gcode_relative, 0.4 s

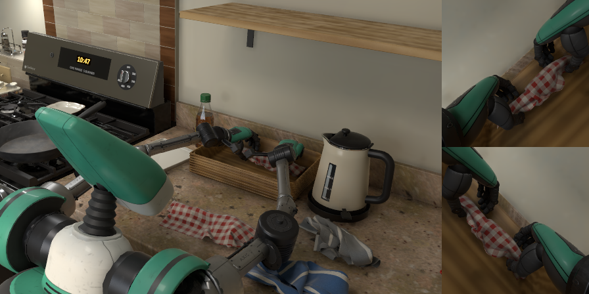R 872 -86 948, 53 7 -84, 80 28 53, 37, tips 14 20 123, 21 71 126, 4 71 125, -13 72 122, -27 74 109. L 869 51 948, 52 -12 -84, -81 25 -54, 38, tips 15 -19 123, 21 -72 125, 4 -72 125, -13 -73 121, -27 -75 109. Base. Camera -435 -627 1638, 77 47 -42, 54 -84 4

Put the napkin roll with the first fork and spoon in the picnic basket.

T1 G91 G1 X-0.4 Y0.0 Z11.2 A0.0 B0.0 C0.0 S62.0
T1 M100 (thumb) 0.8 -7.1 -0.3
T1 M100 (index) 0.0 5.2 0.0
T1 M100 (middle) 0.0 5.2 0.0
T1 M100 (ring) 0.0 5.3 0.1
T1 M100 (little) -0.1 6.5 0.1
T2 G91 G1 X-0.3 Y0.0 Z10.7 A0.0 B0.0 C0.0 S61.0
T2 M100 (thumb) 0.6 7.1 -0.3
T2 M100 (index) 0.0 -4.8 0.0
T2 M100 (middle) 0.0 -4.7 0.0
T2 M100 (ring) 0.0 -4.7 0.0
T2 M100 (little) 0.1 -5.9 0.1
